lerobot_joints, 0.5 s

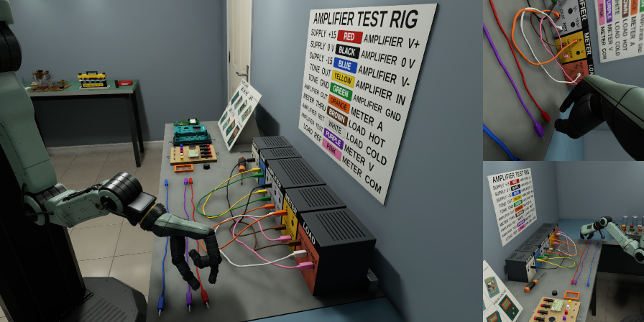R joints -2 3 116 11 -64 -59, 644 37 55, 52 -34 -78, 64 76 11, 8, tips 19 37 148, 21 75 150, 8 53 90, -14 48 80. Torso joints 571. Base. Camera 944 -334 576, -44 78 -44, 87 49 1
{"j1.pos": -1.6, "j2.pos": 2.9, "j3.pos": 116.1, "j4.pos": 10.6, "j5.pos": -64.0, "j6.pos": -59.1, "grip.pos": 7, "thumb_x.pos": 19.1, "thumb_y.pos": 37.3, "thumb_z.pos": 148.3, "index_x.pos": 21.4, "index_y.pos": 75.4, "index_z.pos": 150.2, "middle_x.pos": 8.3, "middle_y.pos": 52.5, "middle_z.pos": 89.6, "ring_x.pos": -13.6, "ring_y.pos": 48.1, "ring_z.pos": 79.5, "t1.pos": 571.4, "forward.pos": 0.0, "left.pos": 0.0, "turn_left.pos": 0.0}

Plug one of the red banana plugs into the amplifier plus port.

{"j1.pos": -1.8, "j2.pos": 1.1, "j3.pos": 111.4, "j4.pos": 10.5, "j5.pos": -57.5, "j6.pos": -59.7, "grip.pos": 7, "thumb_x.pos": 18.6, "thumb_y.pos": 36.6, "thumb_z.pos": 149.1, "index_x.pos": 21.2, "index_y.pos": 75.8, "index_z.pos": 150.5, "middle_x.pos": 8.3, "middle_y.pos": 52.7, "middle_z.pos": 89.7, "ring_x.pos": -13.6, "ring_y.pos": 48.1, "ring_z.pos": 79.7, "t1.pos": 571.4, "forward.pos": 0.0, "left.pos": 0.0, "turn_left.pos": 0.0}
